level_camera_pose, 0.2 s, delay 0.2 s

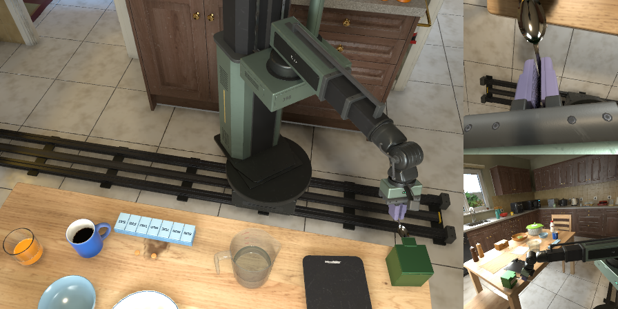R 464 980 570, 5 91 -41, -99 0 -13, 6. Base. Camera 1068, -1 78 63, 100 1 0
R616745392505591459401500487006 B500500500

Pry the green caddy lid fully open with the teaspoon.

R616739388509579439401501487000
